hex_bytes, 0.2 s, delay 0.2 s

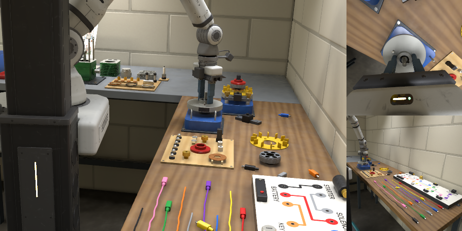R 128 388 1534, 0 100 0, 54 0 -84, 41. Base. Camera 473, 1 28 96, 100 -4 0

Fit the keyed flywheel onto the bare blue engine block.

8047FE843800800800BB2800800800
